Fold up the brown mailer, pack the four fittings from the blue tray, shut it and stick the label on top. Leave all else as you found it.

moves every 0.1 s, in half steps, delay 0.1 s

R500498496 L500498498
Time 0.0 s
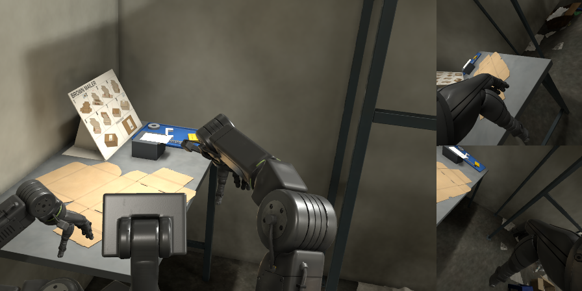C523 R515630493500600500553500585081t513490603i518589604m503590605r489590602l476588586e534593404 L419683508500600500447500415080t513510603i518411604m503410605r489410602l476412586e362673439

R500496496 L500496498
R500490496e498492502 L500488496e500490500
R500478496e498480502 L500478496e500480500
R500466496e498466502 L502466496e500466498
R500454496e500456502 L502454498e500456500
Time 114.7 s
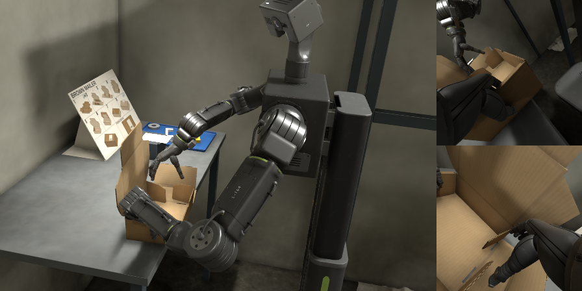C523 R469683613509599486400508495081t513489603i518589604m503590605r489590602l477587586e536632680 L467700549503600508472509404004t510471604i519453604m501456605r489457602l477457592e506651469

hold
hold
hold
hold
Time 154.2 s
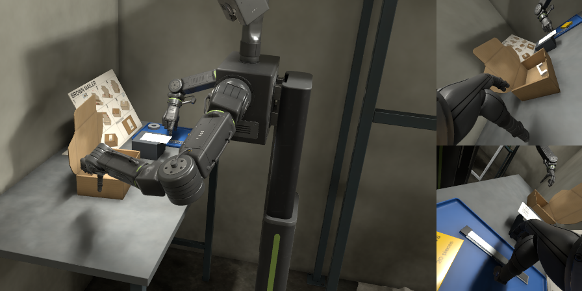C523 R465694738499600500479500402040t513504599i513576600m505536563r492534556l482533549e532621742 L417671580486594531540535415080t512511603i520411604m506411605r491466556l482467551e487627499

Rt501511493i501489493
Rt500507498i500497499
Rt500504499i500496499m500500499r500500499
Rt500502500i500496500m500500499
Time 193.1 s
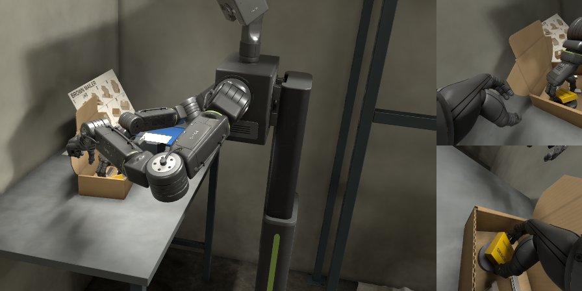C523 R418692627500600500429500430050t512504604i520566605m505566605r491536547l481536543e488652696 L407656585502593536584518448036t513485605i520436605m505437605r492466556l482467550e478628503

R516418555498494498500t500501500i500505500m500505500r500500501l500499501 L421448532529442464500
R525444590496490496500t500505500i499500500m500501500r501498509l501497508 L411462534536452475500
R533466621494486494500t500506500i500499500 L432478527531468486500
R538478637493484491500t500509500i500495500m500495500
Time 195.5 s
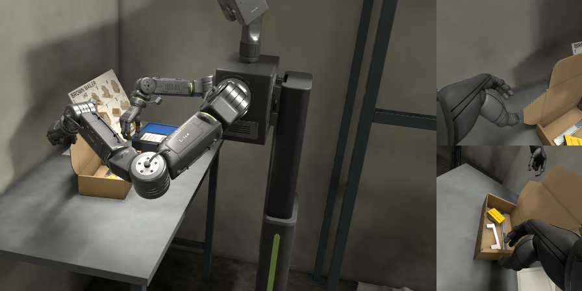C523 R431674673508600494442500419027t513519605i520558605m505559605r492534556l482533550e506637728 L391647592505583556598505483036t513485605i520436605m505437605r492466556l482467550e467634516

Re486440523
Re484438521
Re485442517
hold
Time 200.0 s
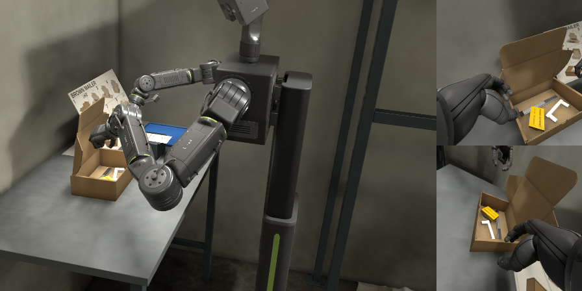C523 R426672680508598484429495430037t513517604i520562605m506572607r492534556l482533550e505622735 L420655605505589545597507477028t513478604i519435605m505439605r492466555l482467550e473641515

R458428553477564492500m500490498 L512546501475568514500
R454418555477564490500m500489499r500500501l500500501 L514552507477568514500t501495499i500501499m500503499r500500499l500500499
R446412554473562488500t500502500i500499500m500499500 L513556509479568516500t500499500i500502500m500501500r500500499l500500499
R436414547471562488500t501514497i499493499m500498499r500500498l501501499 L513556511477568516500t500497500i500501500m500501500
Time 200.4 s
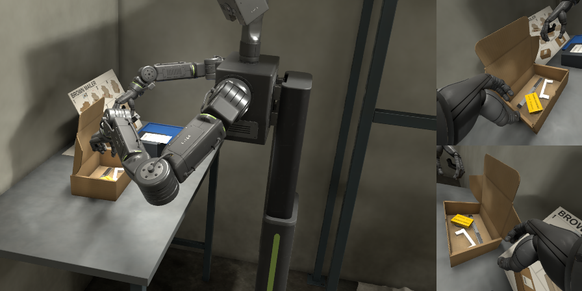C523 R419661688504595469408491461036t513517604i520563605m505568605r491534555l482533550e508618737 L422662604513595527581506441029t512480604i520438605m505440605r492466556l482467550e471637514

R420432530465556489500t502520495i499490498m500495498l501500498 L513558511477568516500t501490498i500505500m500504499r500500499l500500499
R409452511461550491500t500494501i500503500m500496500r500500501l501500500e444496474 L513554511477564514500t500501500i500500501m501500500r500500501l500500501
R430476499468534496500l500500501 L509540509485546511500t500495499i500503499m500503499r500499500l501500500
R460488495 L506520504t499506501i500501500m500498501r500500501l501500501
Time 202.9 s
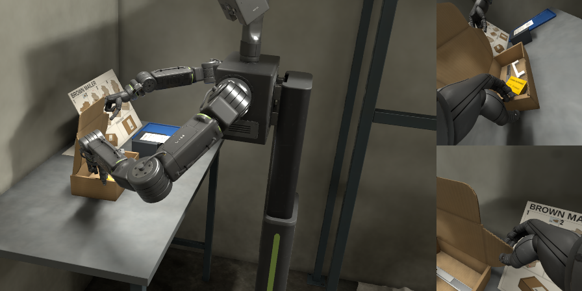C523 R406659682478582447402481512018t513525605i520556605m505555605r492534555l482533550e506622735 L418685603510599504526501403025t513480604i520442605m505443603r492466556l482467550e466641522

Rt499504500i500496500m500495500
R500506494500504500500t499504500i500496500m500495500 Lm500496503
R515506491492520501500t500505500i500496500m500495500
R527508484484540503500t500505500i500496500m500495500 Lm500495504
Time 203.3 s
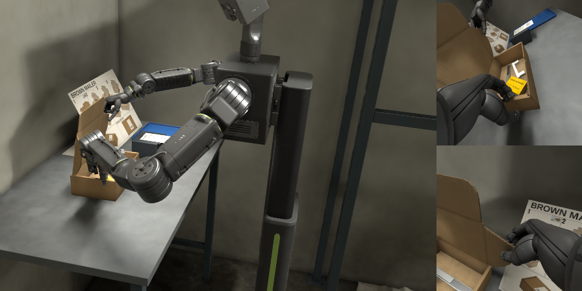C523 R405660681478582447403481513007t512530605i520551605m505548605r492534555l482533550e505623734 L418685603510599504526501403025t513480604i520442605m506443603r492466556l482467550e466641522

R538508479477556506500t500505500i500496500m500500499
R540506477473564510500t500503500i500496500m500501500 Lm499494504
R538506471469564514500t500500499i500495500e542590469 Lm499493504
R537506467464560519500t500501499i500498500m500498499
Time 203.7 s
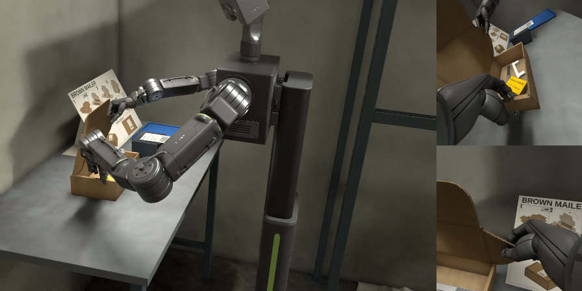C523 R410662679462576447410482539001t512534605i520547605m505549606r492534555l482533550e511632733 L418685603510599504526501403025t513480604i520442605m505444604r492466556l482467550e466641522

R533508462462552521500t501500500i500500499m500498499 Lm499492504
R531508460466544522500t500500501i500502499m500499499 Lm500491504
R527508460477526514500t500498501i500503500m500500499
R523510458489508507500t500499500m500498499 Lm500489505
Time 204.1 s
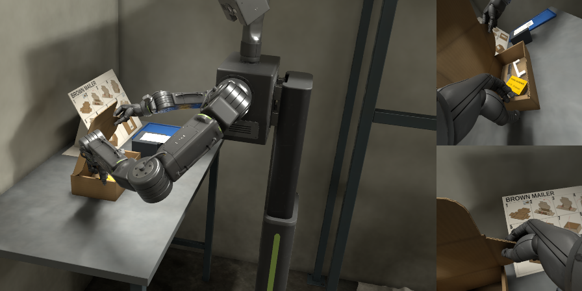C523 R414662674438560449428484568003t512534605i520547605m506551606r492534555l482533550e518647726 L418685603510599504526501404024t513480604i520442605m505444604r492466556l482467550e466641522

R515508457498494502500t500498500i499500500m499497499 L502510496498500500500m500488505
R511508453t500497500i499499499m499497499 Lm500487505
R504506450t500490499i499504498m499502498r500500501 Lm501485505
R500506448t500496500i499498498m500497498 Lm501484505
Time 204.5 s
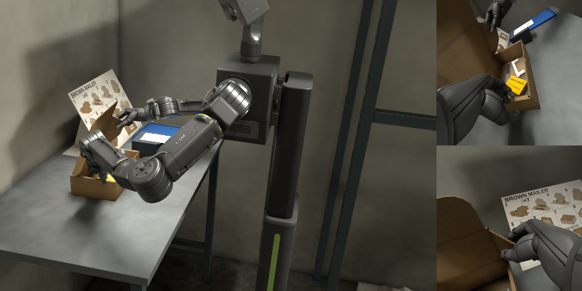C523 R417662669434555449431484571011t512532605i520555607m505555607r492534555l482533550e520652722 L417685603509599504526501404024t513480604i520442605m505446604r492466556l482467550e466641522

R494506445t500493500i499500498m500501498e476518472 Lm501482505
R492506451500494498500t501495500i499497498m500498498 L504510500m501479505
R502504472506488494500t501490499i499502498m500503497 Lm501476506
R512496503513480489500t500495500i500497499m500502499 Lm501474506
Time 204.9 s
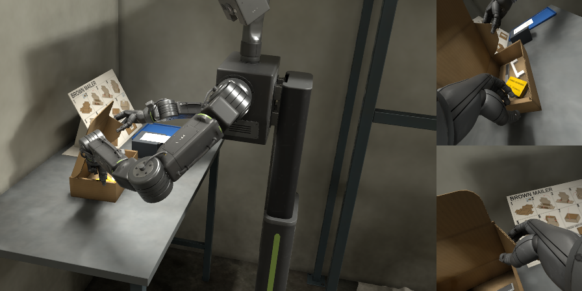C523 R417663662435555448431484570026t512524605i519564605m505560605r492534555l482533550e517655718 L417685603509600503526501404022t513480604i520442605m505449603r492466556l482467550e466641522

R520488528519472485500t500493500i500499499m500506501 Lm502474506
R521478544523466486500t500495500 L502504502m502473505
R518466555525460488500i501498500m500502501 L500480496m501473505
R511458563525456488500t500497500m500501500 L497452486500498496500t500503500i500497500m501471504
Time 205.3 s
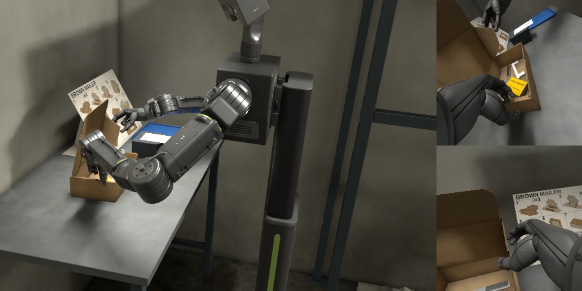C523 R420662664445564446422483560038t513516605i519568604m505565605r492534555l482533550e517647725 L418685602509599504526501404024t513480604i520442605m506445604r492466556l482467550e466641522

R499456566525452490500m500501500 L489430461509488487500t500504500i500496500m500475501
R485458567523452492500t500497500i501501501m500503500 L479416434520476475500i500496500m499503498
R463470563520454495500i500503501 L460414419526464468500t500505500i500496500m499514498
R441484560518458497500t500497500m500503500 L438414419529458466500t500506500i500494500
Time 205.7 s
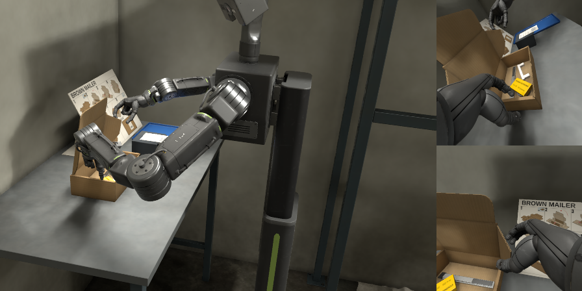C523 R420656675464575444408482535041t512513605i520567605m505566605r492534555l482533550e518629737 L416676598515599508532503405042t512483604i520438605m506418607r492466556l482467550e466637518

R424496559516460499500t500497500 L419418434526454468500m500507499
R420502556516464499500m500502500 L411426451524452472500t500504500m500502499
R441500542510474501500e447478486 L421442478523446482500
R470498522506486502500 L438458501521440491500i500498500m500499500
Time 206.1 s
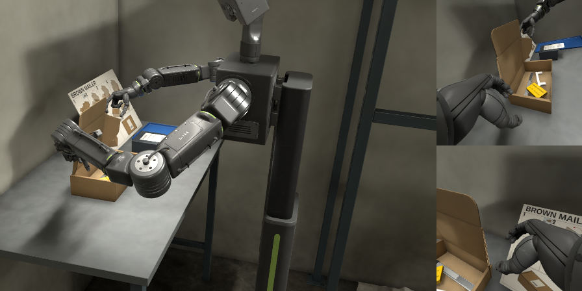C523 R410655685478581445402481511047t512509605i520570606m505569605r492534555l482533550e511620738 L404662587528592529555509417044t512489604i520433605m505432606r492466556l482467550e466632515

L454472521520434499500m500499500e511496487
L464480531518432503500t500502500m500498500
L467486538518432503500
L467488538518436503500
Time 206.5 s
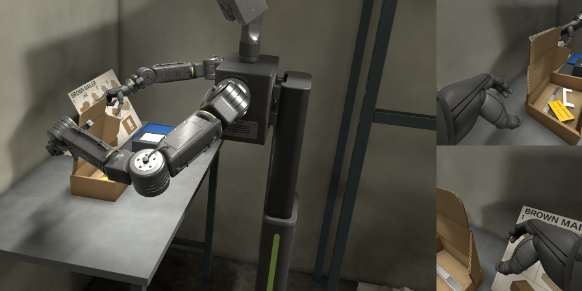C523 R406655688481582446402480504048t512509605i520570606m505570605r492534555l482533550e507618737 L394656589518586547581514443047t512490604i520431605m505431605r492466556l482467550e467631514

L478492530516454503500
hold
hold
hold
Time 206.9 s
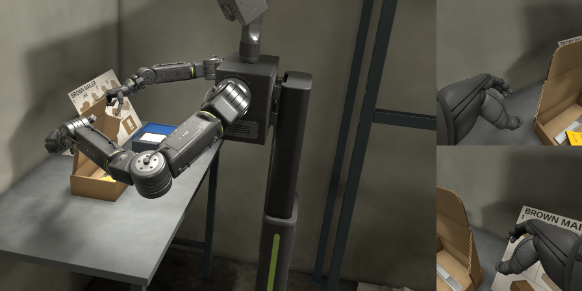C523 R406655688481582446402480504048t512509605i520570606m505570605r492534555l482533550e507619737 L389655594502582557594519470048t512491604i520431605m505430605r492466556l482467550e467632514

hold
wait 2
L502498500
L504498500
R504498500
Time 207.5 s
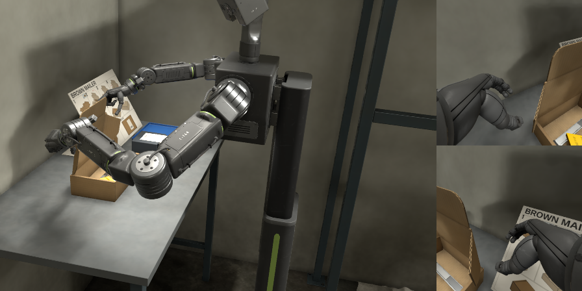C523 R406655688481582446402480504048t512509605i520570606m505570605r492534555l482533550e507619737 L389655594501582558594520471048t512491604i520431605m505430605r492466556l482467550e468632514

hold
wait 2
R505512480502500502500 L505514516498508506500
R511524461504500504500 L508528533497516510500
R514532445 L513536545497518510500
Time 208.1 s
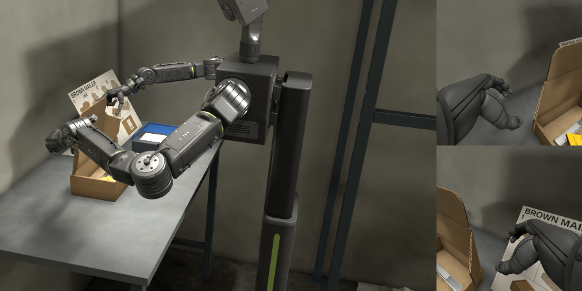C523 R406655688481582446402480504048t512509605i520570606m505570605r492534555l482533550e507619737 L389655595501582558593520470048t512491604i520431605m505430605r492466556l482467550e468633514

R512530443502500504500 L516532549
R510526445 L522524550502502500500
R508520444500502500500 L526516550502496496500
R502510446498504496500 L522506552501492492500
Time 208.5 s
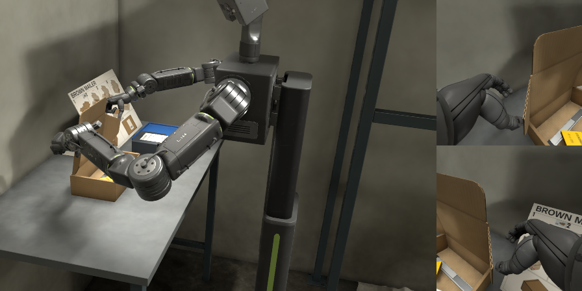C523 R407660679479582447403478504048t512509605i520570606m505570605r492534555l482533550e506622735 L391661602502582557590523463048t512491604i520431605m505430605r492466556l482467550e466637518

R496504444495506492500 L518500553501492488500t501500500
R494500441496502494500 L516498555501496492500
R498502444500500500500t502500500 L520500552500500500500
R514508451505496510500 L531508540499504512500t503498501
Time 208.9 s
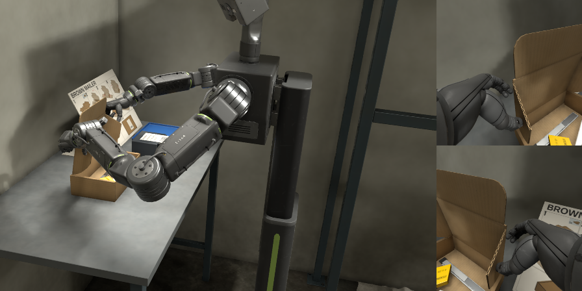C523 R407662670481582446402481506049t511508604i520570606m505570605r492534555l482533550e503626732 L394662611504582557592519466049t511492604i520431605m505430605r492466556l482467550e465640523

R531516460511498521500t503500500 L544516523500502524500t504498501
R548524471514500533500t504500500 L556526506501500536500
R560534480517502541500 L563534493501498544500t504498500
R561542488519504547500t504501500 L561542486502496550500
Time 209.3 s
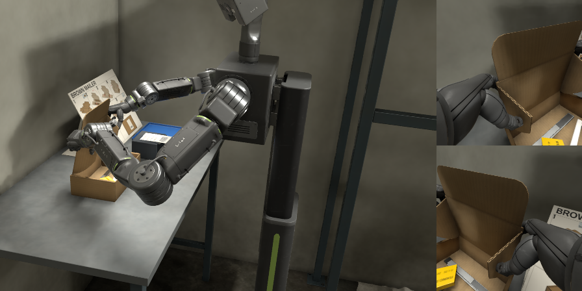C523 R410664663474583450404472504049t511508604i520570606m505570605r492534555l482533550e504632730 L400664616496582557589528465048t512491605i520431605m505430605r492466556l482467550e468644523

R559550494520506552500 L557550482502494554500
R554558498520508554500 L551558482504494556500t503500500
R548562502522506550500e605602439 L543562481500496554500
R535546509530494524500 L531552482481510539500t502501500
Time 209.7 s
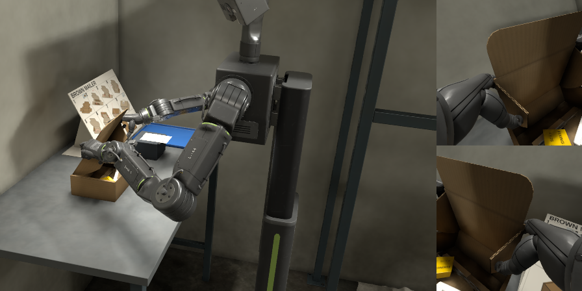C523 R418671662450577460416446502049t514509604i520571606m505570605r492534555l482533550e519647726 L408671614471576558578554468048t513490605i520429605m505430605r492466556l482467550e484655521

R523522516540480497500t501499500i500500499m500501500 L519536481457524519500m500501500
R519492519541466481500m500501500 L509524483438534503500i500503500
R522472522534456476500t501497501i500501500m500503500 L505520480434534495500i500504500m500502500
R537450517515446485500t501495500i500504500m500504500 L505516480450526492500t500499500i500503500m500501500
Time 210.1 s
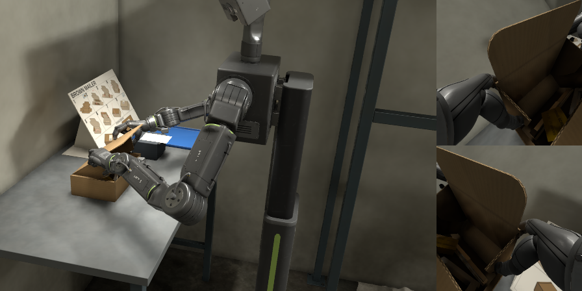C523 R423676663448580470420442484051t514507604i520571605m505571605r492534555l482533550e521646728 L412677611463580548564559451051t514492605i520427605m505429605r492466556l482467550e485652517

R550430506494438496500t500498500i500502500m500502500 Lt499494499i499504500m500503499r500500499l500500499
R556418476486438505500t498494500i500506500m500506500 L507502490488506497500t498500500i499504500m500501500r500499500l500499500
R551414440487442513500t498498500i500503500m500502500 Li499505500r500499500l500499500
R543420399495446518500t499494500i500507500m500507500 Li500505500r500500501l500500501
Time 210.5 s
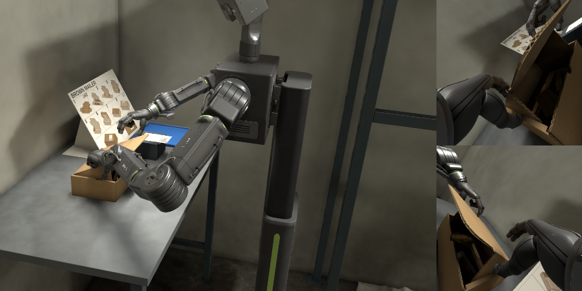C523 R430667664463583459428446457059t514503605i520575605m505575605r492534555l482533550e517623739 L413680608470590533559544433047t513488604i520427605m505430605r492466555l482467550e476641513

R536426366498448522500t500498500i500503500m500503500 Li500506500
R533430348502450524500t500493500i500507500m500508500 Li500507501
R531434350502454524500t500492499i500509500m500510500
R524452391503466516500 Li499506501
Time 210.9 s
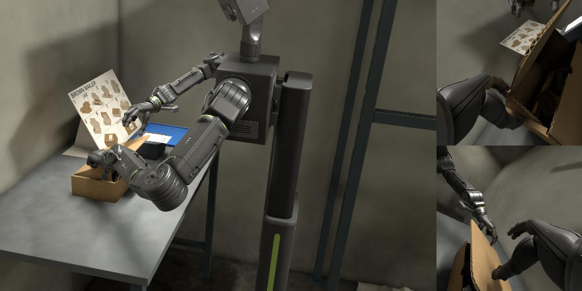C523 R436654645467578447450438439072t513497605i520581605m506581605r492534555l482533550e506614737 L413680608470590532559544432049t513491605i520428605m505430605r492466556l482467551e476640513

R514474441t500496499 Li499506500
Ri500501500
R502498496498498502500 Li499506499
R502498500 Li499506499
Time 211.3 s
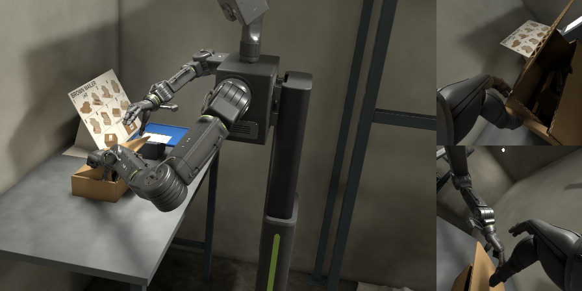C523 R439648631470577444464436432081t512490603i520589604m506590605r492534555l482533550e497612733 L413680608470590532559544432048t513491605i520429606m505430605r492466556l482467551e476640513

hold
hold
hold
Ri499500500m499500500r500499504l500499501
Rr499501521l501497511 L502500500
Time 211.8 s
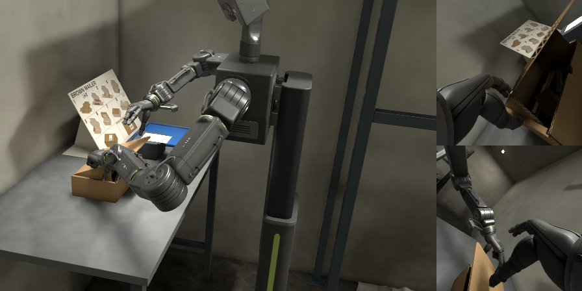C523 R439648631470576443464435433081t512490603i520589604m506590605r492534555l482533550e497612733 L413680608470590532559544432048t513491605i520430605m505430605r492466556l482467551e475640513

Ri498500500m498500500r497522542l499508532
Rr497549541l496535539
Rr499550524l493555523
Rr500536505l495546504
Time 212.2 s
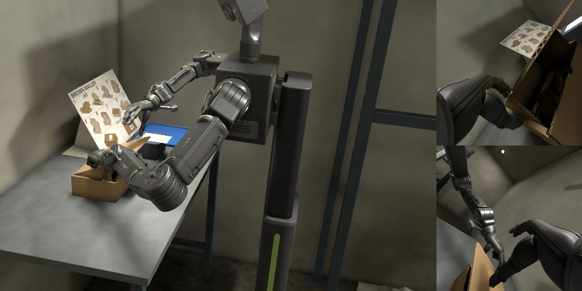C523 R439648631470576443464435433081t512489603i518589604m504590605r489553598l481540583e497613733 L413680608470590532559544432048t513491605i520430605m505430605r492466556l482467551e475641513

Rr501514499l499520496
Rr500507499l500506497
R499508486500502500500l500504498
R493524463500504500500
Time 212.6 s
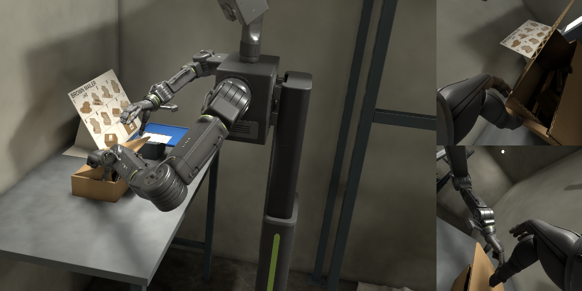C523 R439648631470576443464435433081t512490603i518589604m503590605r490588603l477584588e497613733 L413680608470590532559544432048t513491605i520430605m505430605r492466556l482467551e475641513

R494544449 Li500506500
R504564452
R514574467500502500500 L486492503501498488500t500497500i500503500m500502500r500500499l500500499
R521580484 L459478509500494466500t500493499i500504500m500504499r500500498l500500498
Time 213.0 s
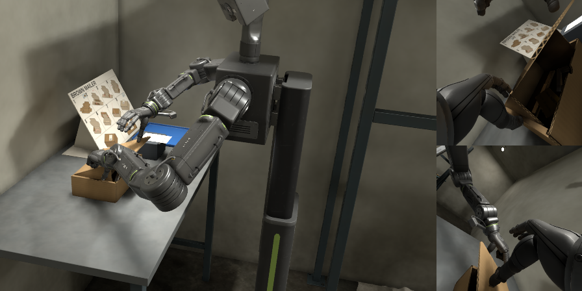C523 R438654624469576443463435433081t512489603i518589604m503590605r490590602l476588586e495621729 L413680608470590532559544432048t513491605i520430605m505430605r492466556l482467551e475641513

R521580493 L432464519500490446500t500491499i500503500m500505499r500500497
R514576497 L418460530497488436500t500501500i500499500m499500500r500500501l500500501
R508574501t501500500 L410466550494490441500t500502500i500499500m500500501l500500501
R506570500 L409478572491494455500i500499500
